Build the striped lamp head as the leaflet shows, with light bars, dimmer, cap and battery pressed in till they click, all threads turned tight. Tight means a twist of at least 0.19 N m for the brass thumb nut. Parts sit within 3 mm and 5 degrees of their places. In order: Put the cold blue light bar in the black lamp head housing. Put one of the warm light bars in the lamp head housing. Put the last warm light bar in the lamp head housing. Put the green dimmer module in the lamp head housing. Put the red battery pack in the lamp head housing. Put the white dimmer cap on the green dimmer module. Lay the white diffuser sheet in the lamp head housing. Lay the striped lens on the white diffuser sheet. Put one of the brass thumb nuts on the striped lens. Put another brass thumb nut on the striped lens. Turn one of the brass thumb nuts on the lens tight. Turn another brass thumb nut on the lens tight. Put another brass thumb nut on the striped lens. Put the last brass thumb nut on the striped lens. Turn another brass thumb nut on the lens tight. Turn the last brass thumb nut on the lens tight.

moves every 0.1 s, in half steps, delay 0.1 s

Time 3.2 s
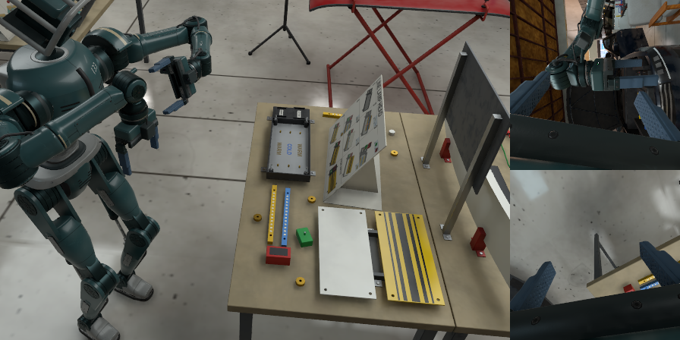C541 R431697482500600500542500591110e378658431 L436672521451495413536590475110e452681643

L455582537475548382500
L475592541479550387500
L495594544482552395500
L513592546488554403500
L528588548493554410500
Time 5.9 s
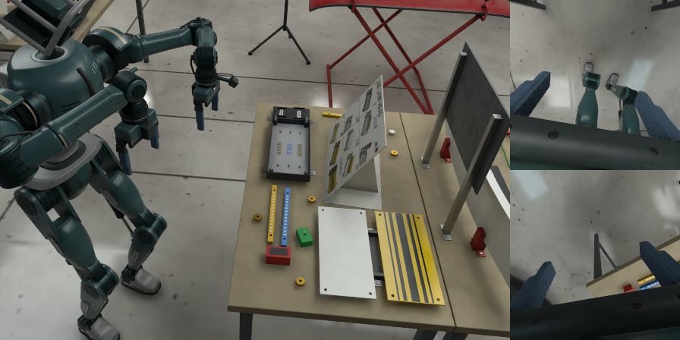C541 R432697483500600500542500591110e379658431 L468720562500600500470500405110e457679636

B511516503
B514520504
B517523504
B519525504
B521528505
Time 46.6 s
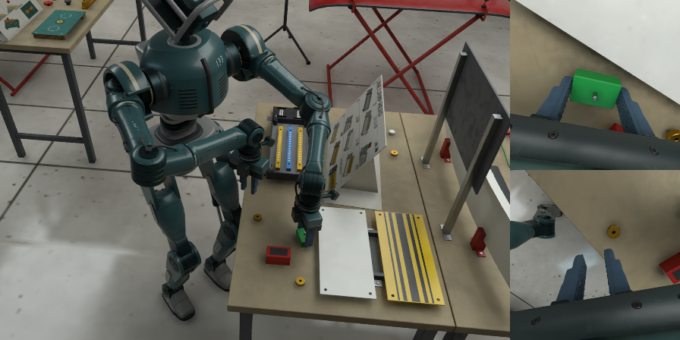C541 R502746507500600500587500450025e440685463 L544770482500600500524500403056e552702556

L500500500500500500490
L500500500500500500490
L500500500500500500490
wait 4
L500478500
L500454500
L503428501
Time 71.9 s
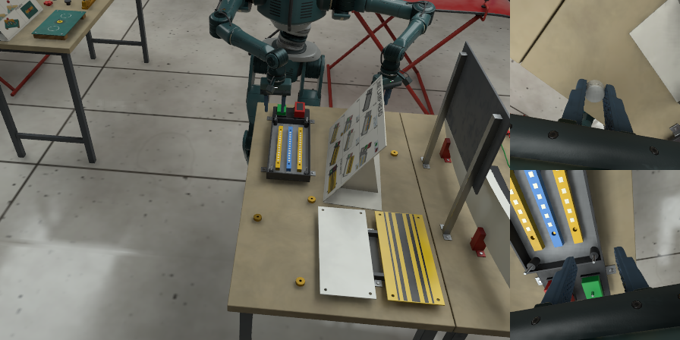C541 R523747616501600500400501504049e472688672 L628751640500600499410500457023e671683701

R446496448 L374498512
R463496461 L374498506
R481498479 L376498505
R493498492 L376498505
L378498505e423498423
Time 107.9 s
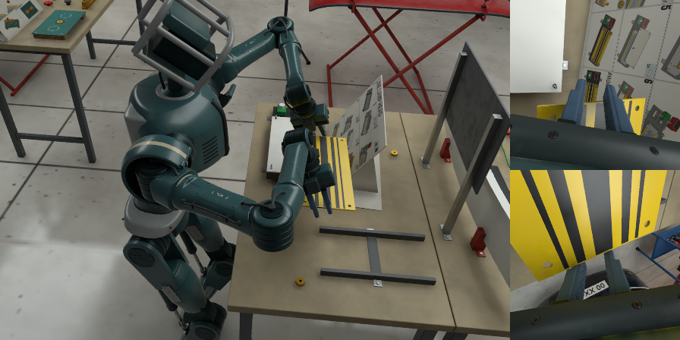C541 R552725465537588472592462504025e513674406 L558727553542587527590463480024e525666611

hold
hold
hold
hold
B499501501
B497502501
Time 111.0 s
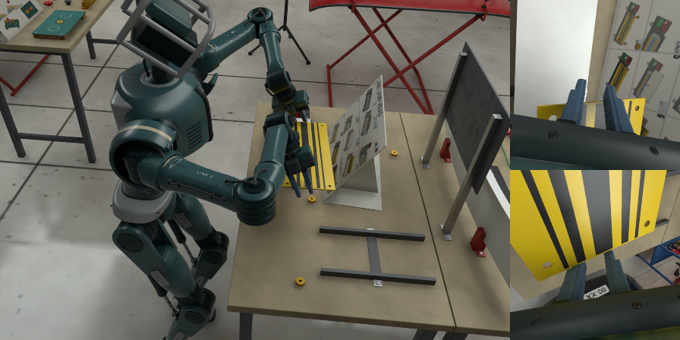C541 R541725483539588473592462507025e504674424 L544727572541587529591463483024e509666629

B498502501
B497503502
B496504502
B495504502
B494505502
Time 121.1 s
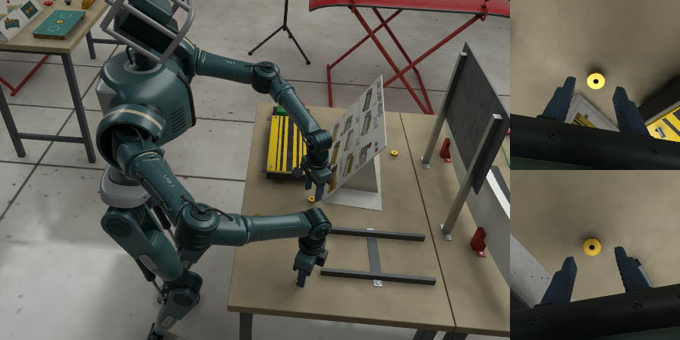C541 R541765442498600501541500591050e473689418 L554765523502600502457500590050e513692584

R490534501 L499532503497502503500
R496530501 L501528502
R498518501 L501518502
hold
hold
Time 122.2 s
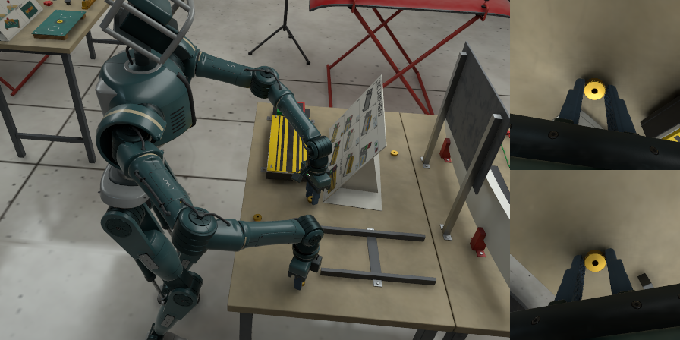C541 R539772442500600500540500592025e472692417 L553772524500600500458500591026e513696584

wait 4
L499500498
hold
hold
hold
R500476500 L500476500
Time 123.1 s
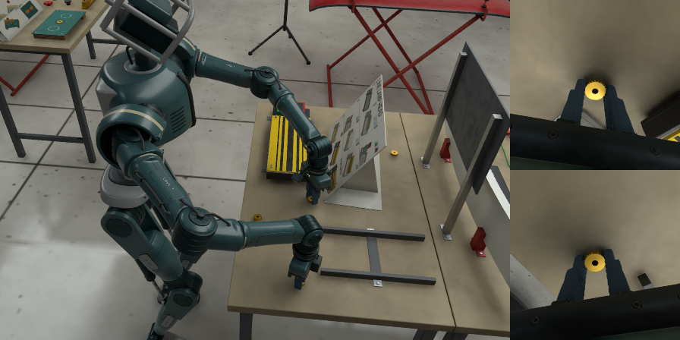C541 R539772442500600500540500592024e472692417 L553772523500600500458500591025e512696583

R501450502 L500448500
R499422504 L500420506
R496410514500498500500 L500410521500496500500
R492420549500484500500e507466502 L502422558501472502500
R485444586498470501500e521472512 L501448596501446502500
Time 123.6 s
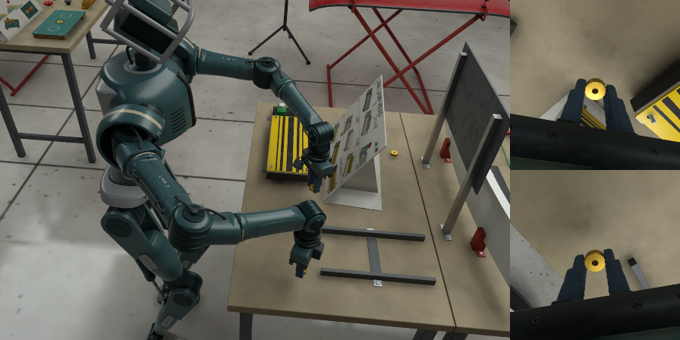C541 R539757444501600500539499592024e470687415 L554757525501600500457500590025e514688588

R481470613498462501500 L502472619499434503500
R480484622501460502500 L502486627499434503500
R480490622501460502500 L502488627501434502500
R480492622500460500500 L502490627501434502500
R478492624502460499500 L503490629500432500500
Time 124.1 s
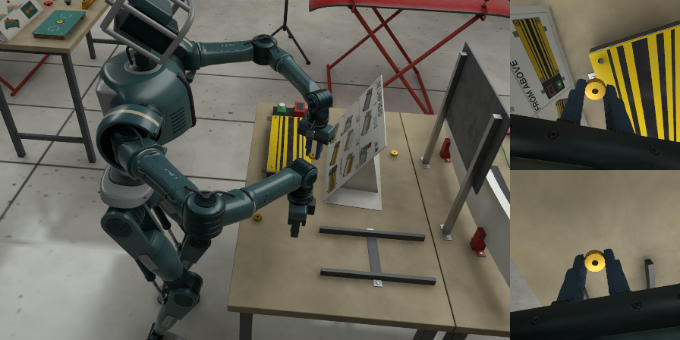C541 R534748472500600499507501600024e479683422 L555748555500600500415500553025e511682616

R478490624502460499500 L503490629500434500500
R478490624500458500500e555492569 L502490627501434502500
R478490624500458500500e554492577 L502490627501434502500
R480490622502460499500 L502490627500434500500
R480492622503460501500 L502490627500436500500
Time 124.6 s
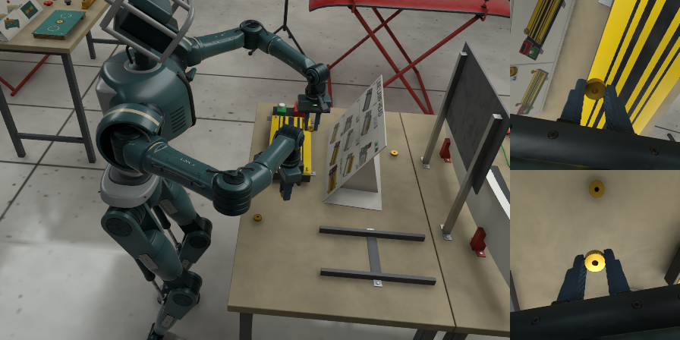C541 R528746506500600499469501595024e493682440 L556746590500600500400500493025e500680640

R478490622500460500500 L503490623500436500500
R478490622500460500500 L504494612500440500500
R478492618502460499500 L502506579500458500500
R481496607502464499500 L502516546501478502500
R488506575502476499500 L502514518
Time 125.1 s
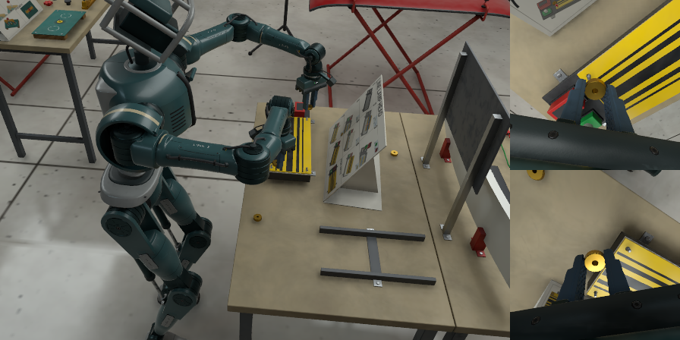C541 R523743538500600499436501577024e503682466 L557744620501600499418500442025e488681652

R492516542500488500500
R497514516
R499504504502498499500
hold
hold
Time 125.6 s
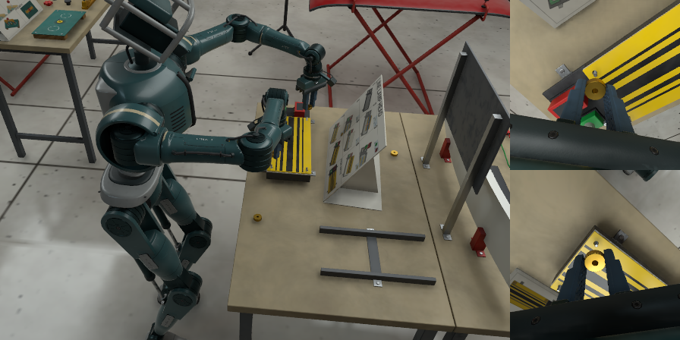C541 R521745550500600500427500568024e504683476 L557746622500600500420500440025e488682652

hold
R500516500 L500516500
R500532500498502501500 L498532501
R499540503 L498538501499500498500
R499538503500502500500 L498536501
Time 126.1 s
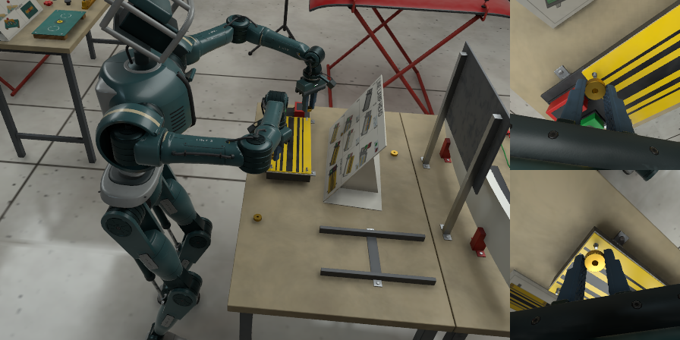C541 R521749550500600500427500569024e504685477 L557749622500600500420500440025e488683652

R498530501 L498528501
R499524498 L500522500
R500518500 L502518499
R500516500 L500518500
R500510500
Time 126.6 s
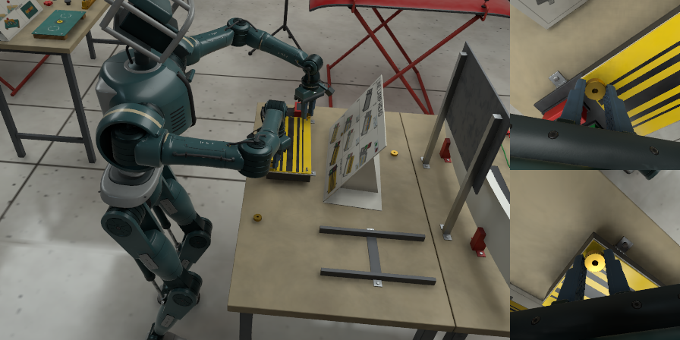C541 R521757550500600500428500569024e504689477 L556757622501600500420500440025e488685652

R500504500 L500502500
L500502500
hold
R500502500500508500507 L500502500500508500507
R500502500500546500500 L500502500502546499500
R500502500498588501500 L502502499502590499500e500496500
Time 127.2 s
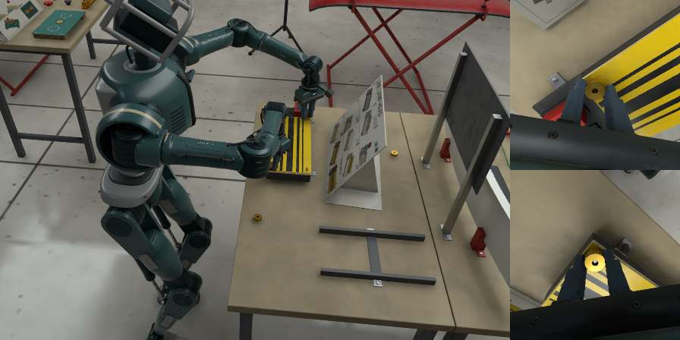C541 R521758550500600500429500571024e504690478 L556758622500600500419500442025e489686652

R500502500499608503500e501500502 L502502499502612499500
R500502500501612502500 L502502499499614498500
R500502500500612500500 L502502499499614498500
R500502500498612501500 L502502499501616497500
R502502499498612501500 L502502499501616497500
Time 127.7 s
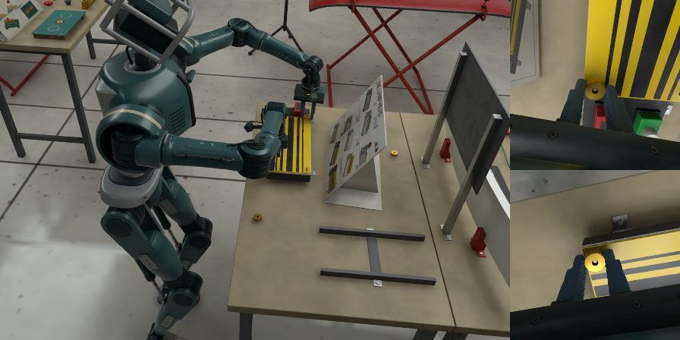C541 R520758550500600500514500599025e504690478 L557758622500600499405500532025e489685651

R502502499498612501500 L502502499501614497500
R502502499500612500500 L501502497502614499500
R502502499500612500500 L501502497500616500500
R502502499498612501500 L501502497500616500500e503496497
R502502499499612503500 L501502497499616498500
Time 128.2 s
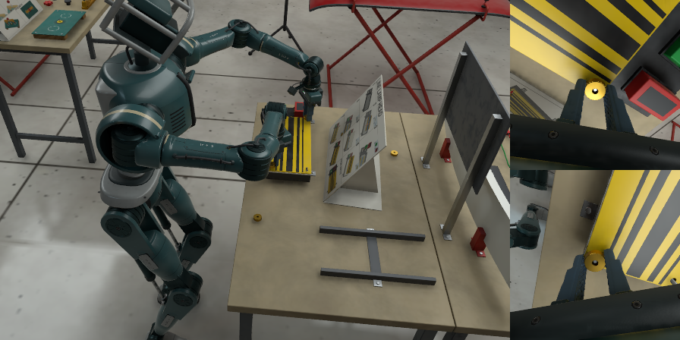C541 R521758550500600500592500538025e504692477 L557758622500600500483500599025e489686651

R502502499501612502500 L499502498499614498500
R502502499500612500500 L499502498501614497500
R502502499498612501500 L499502498502616499500
R501502497498612501500 L499502498500616500500
R501502497500612500500 L499502498500614500500
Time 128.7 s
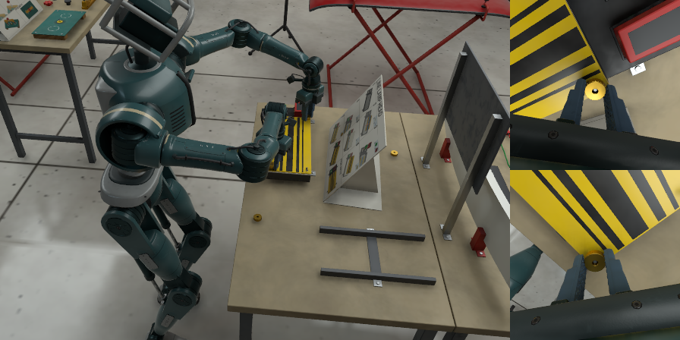C541 R521758550500600500580500440025e503693477 L557758622500600500578500562025e489686651

R501502497500612500500 L499502498500614500500e502494499
R501502497498612501500 L499502498500614500500
R501502497498610501500 L500502500501614497500
R501502497498612501500 L500502500501616497500
R501502497498612501500 L500502500500616500500
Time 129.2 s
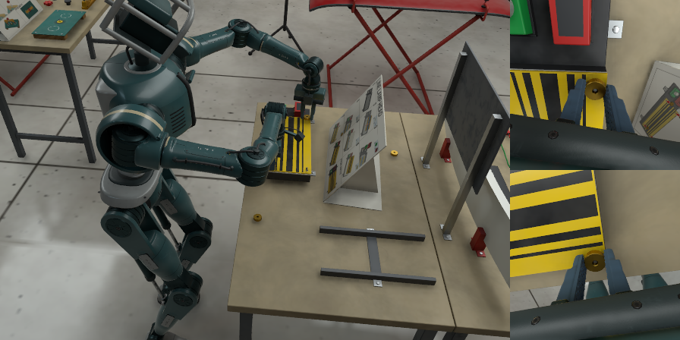C541 R521758550501600500489500401025e503696477 L556758622500600501592500462025e489686651

R501502497499612503500 L500502500500614500500
R501502497499612503500 L500502500499614498500
R501502497498612501500 L500502500501614497500e497494503
R501502497498604501500 L500502500502608499500
R501502497498564501500 L500500500500568500500
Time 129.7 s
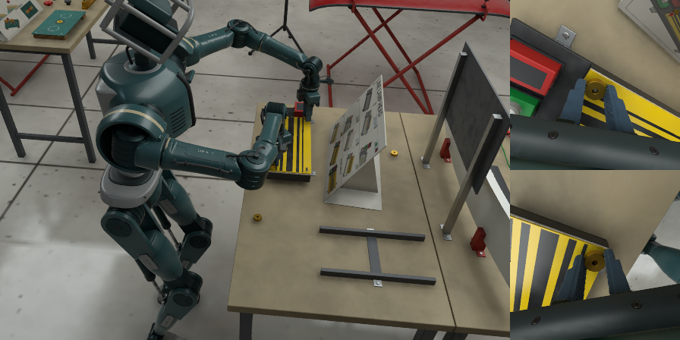C541 R521758550501600500408501460025e503699477 L556758622501600500511500401025e489686652

R501502497500516500510 L500502500500516500510
R501502497500456500507 L500502500500454500507
R500500500500408500500 L502500499501408502500
R501498502500384500500 L500498500499386503500
R501500502500382500500 L500500500498382501500
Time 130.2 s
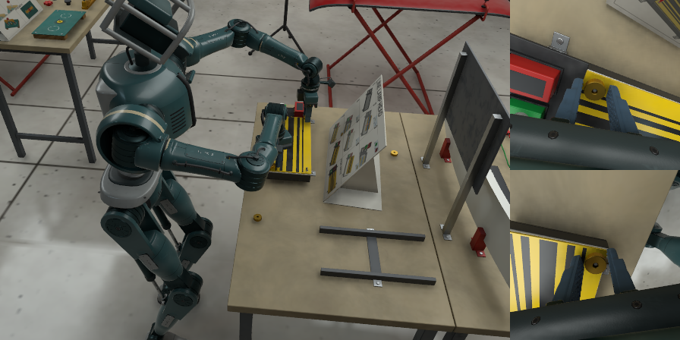C541 R521758550501600500411500454032e503699477 L556759622500600501516501401032e489686651

R501500502502382499500 L499500498500382500500e500496500
R500500500502382499500 L501500497500382500500
R500498500500380500500 L502498499498382501500
R501498502500382500500 L503500501498382501500
R499500503502382499500 L501500502499382503500
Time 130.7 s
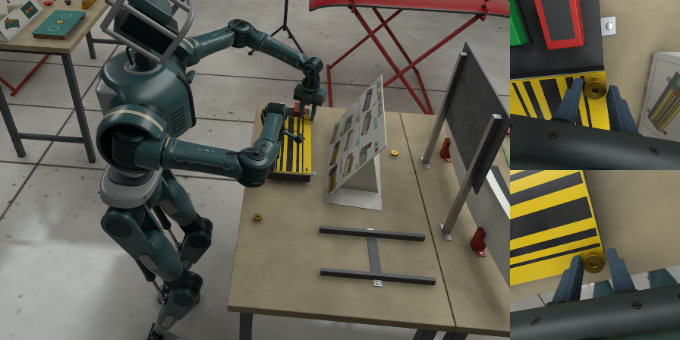C541 R521758550500600500501500400032e503696477 L556758622500600500595500469032e489686651

R500502500502382499500 L500500500499382503500e505494496
R500500500502382499500 L501500497500380500500
R499500503502380499500 L502500499500380500500
R498500501500382500500 L501502502498382501500
R500500500500382500500 L501500502498382501500
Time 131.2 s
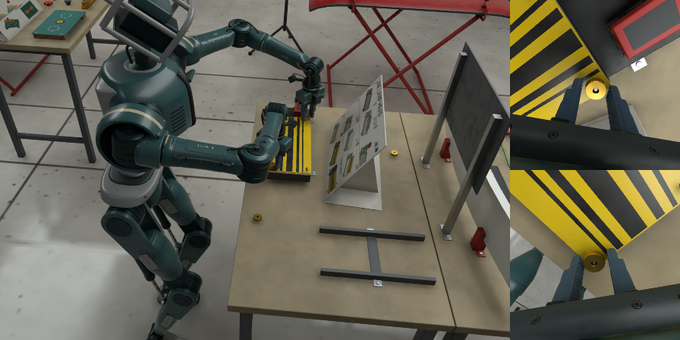C541 R521758550500600501589500455032e504693477 L557758622499600500571500571032e490686651

R500500500502380499500 L501500502501382502500
R498500501502382499500 L500500500501382502500
R500500500502382499500 L500500500500382500500e499494503
R500500500500382500500 L499500503498382501500
R499498498500380500500 L501498502498380501500
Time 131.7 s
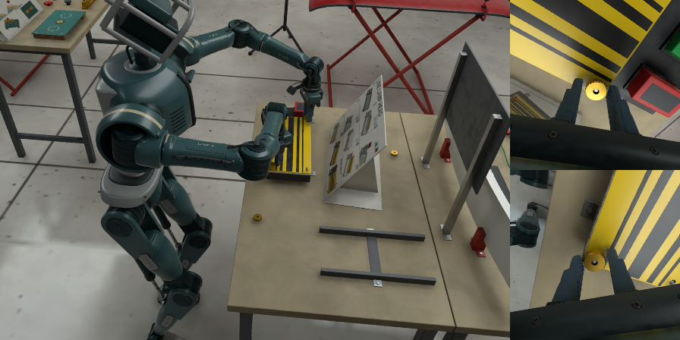C541 R521758550499600500581500559032e504692477 L557759622500600500469500595032e489686651

R500498500502380499500 L500498500499382503500
R498502501502382499500 L498502501501382502500
R500500500502382499500 L498502501500382500500
R500500500500382500500 L498500501498382501500e497494503
R499500498499382498500 L500500500498382501500
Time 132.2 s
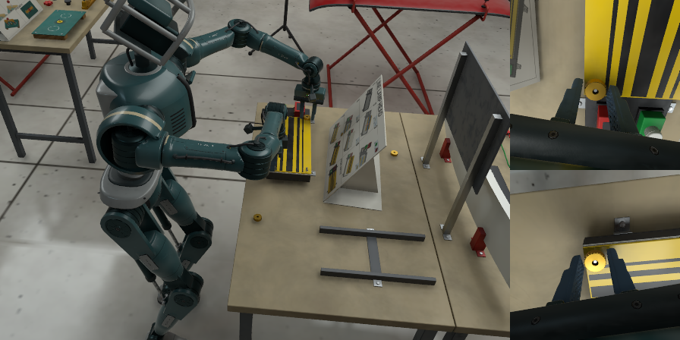C541 R521758550500600500484500599032e504691477 L557759622501600500401501516032e489686652

R499500498499382498500 L500500500499382503500
R502500499500390500500 L497500499499388503500
R500500500500430500500 L500500500500430500500
R500500500 L500500500500476500500
R500500500500496500500 L500500500500496500500
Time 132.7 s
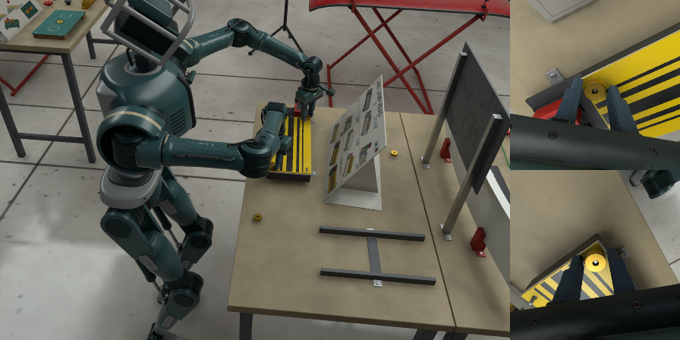C541 R521758550500600499410500544032e504690478 L556758622501600500430501428032e489686652

hold
hold
R500500500500550500490 L500500500500550500489
R500500500500598500500 L500500500500598500500
R500500500500618500500 L500500500502618499500
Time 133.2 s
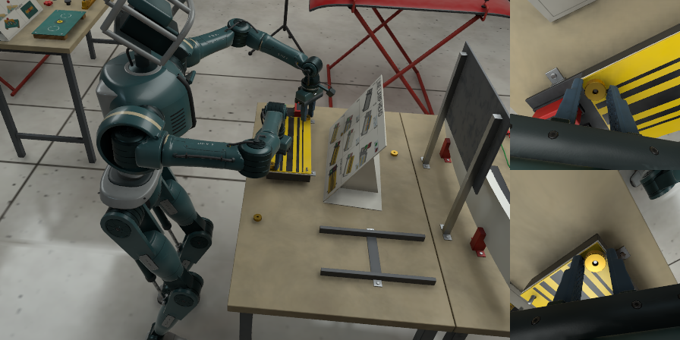C541 R521758550500600499416500554026e504690478 L556758622501600500422500437032e489686652

R500500500500618500500 L502500499502618499500
R500500500498620501500 L502500499502620499500
R500500500499620503500 L502500499499620498500e500496500
R502500499500618500500 L502500499499620498500
R502500499500618500500 L502500499501618497500
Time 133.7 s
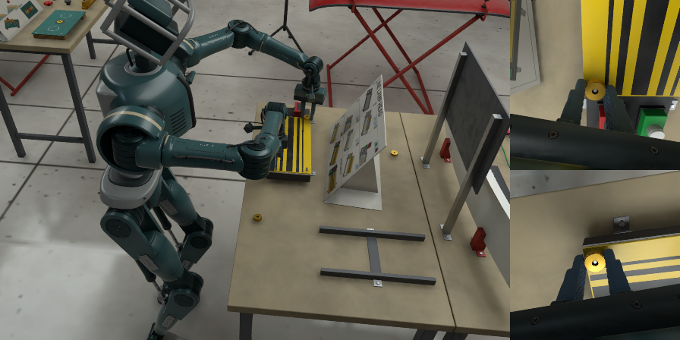C541 R520758550499600500510500600025e504691478 L557758622500600499408500540025e489686651

R502500499498618501500 L502500499501618497500
R502500499498620501500 L502500499501618497500
R502500499498618501500 L501500497499618498500
R502500499500618500500 L501500497499620498500e500496500
R502500499500618500500 L501500497499618498500
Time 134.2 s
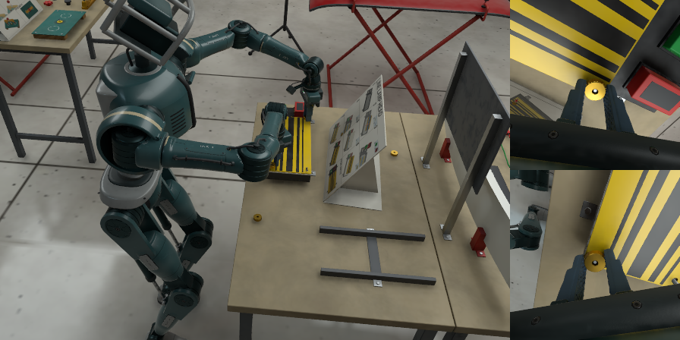C541 R521758550500600500593500537025e504693477 L557758622499600500494500600025e489687651

R502500499498618501500 L501500497499618498500
R501500497498618501500 L501500497499618498500
R501500497500620500500 L499500498499620498500
R501500497500618500500 L499500498501618497500e497496503
R501500497498618501500 L499500498501618497500
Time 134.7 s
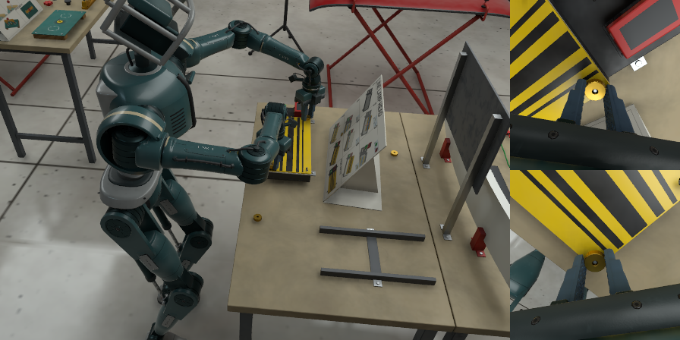C541 R521758550500600501575500433025e504694477 L557759622499600500587501550025e489687651

R501502497499618503500 L499500498499618498500
R501502497499620503500 L499500498499620498500
R501502497498620501500 L500500500501620497500
R501502497498620501500 L500500500502620499500e498496501
R501502497498618501500 L500500500500618500500
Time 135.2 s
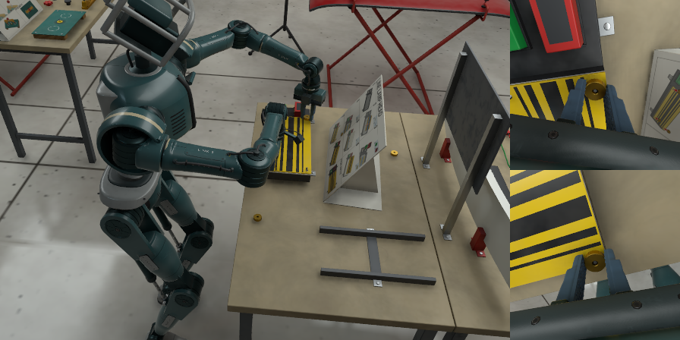C541 R521758550500600500474500403025e503697477 L556759622500600501584500445025e489687651

R501502497498618501500 L500500500500618500500
R501502497498618501500 L500500500501620497500
R501502497498610501500 L500500500501610497500
R501502497498572501500 L500500500500570500500
R501502497498518501510 L500500500500518500510
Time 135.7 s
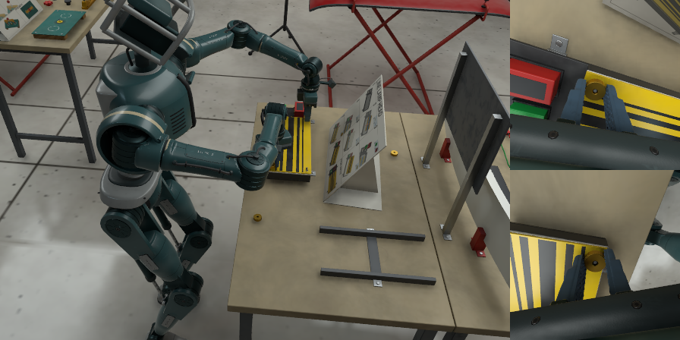C541 R521758550500600500403500476025e503700477 L556759622501600500491500400025e489687652

R501500497500456500507 L500500500500456500507e502492499
R501500497500406500500 L499500498501406502500
R500500500500384500500 L499500498499384503500
R499500503500380500500 L500500500498382501500
R499500503502382499500 L501500502498382501500
